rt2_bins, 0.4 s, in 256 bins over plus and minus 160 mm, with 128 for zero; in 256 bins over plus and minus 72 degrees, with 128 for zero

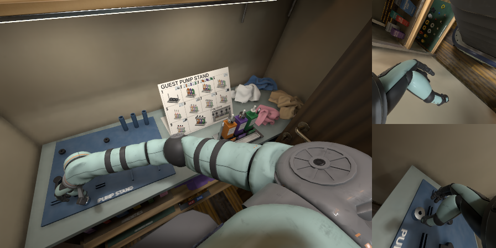R 422 203 901, 0 0 -100, 39 92 0, 46, tips 13 10 105, 20 69 106, 6 69 105. L 24 327 611, -48 23 -85, -86 5 50, 39, tips 13 -4 104, 12 -75 105, 6 -36 62. Base. Head -31 46. Camera 76 -40 1483, 57 -36 -74, -52 -85 2

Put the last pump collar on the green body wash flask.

0 128 127 128 128 128 128 108 128 128 128 128 128 128 128 128 128 128 128 128 128 128 128 131 128 128 128 128 128 128 128 128 128 128 128 128 128 128
